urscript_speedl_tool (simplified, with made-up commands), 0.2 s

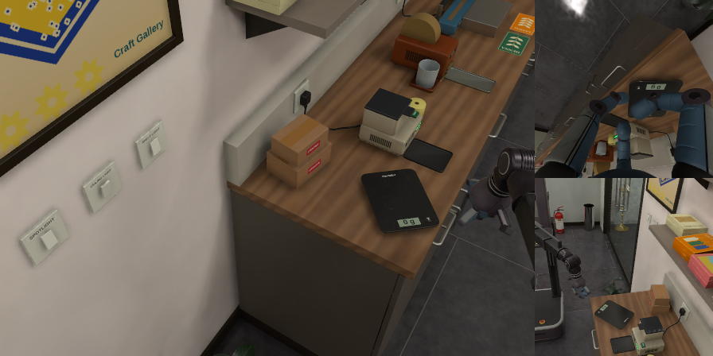R 504 1010 801, -6 97 24, -93 -15 35, 10, tips 0 0 147, 17 9 108, -17 10 108. Camera 2003, 0 74 68, 100 0 0

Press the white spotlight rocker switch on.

speedl(in_tool([0.156, 0.183, -0.039, -0.30, -0.33, -0.37]), a=5)
rq_move(238)
set_thumb([0.000, 0.000, 0.000])
set_index([0.000, 0.000, 0.000])
set_middle([0.000, 0.000, 0.000])
